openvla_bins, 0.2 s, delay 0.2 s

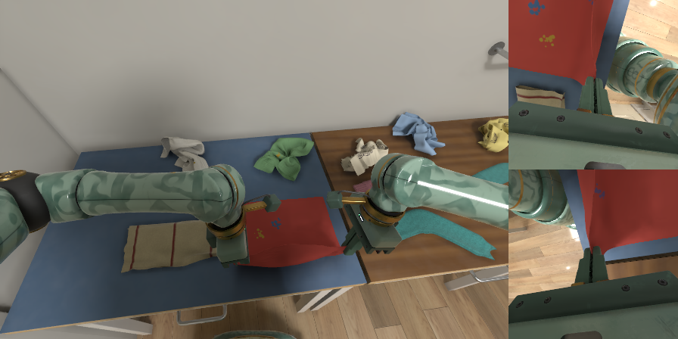R 206 171 506, -16 75 64, -9 -66 75, 2. L -23 184 493, 18 72 67, 11 66 -74, 2. Base. Head 0 52. Camera 1384, 0 -62 -79

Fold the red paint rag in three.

128 126 132 122 129 127 9 127 126 132 121 129 127 9 128 128 128 128 128
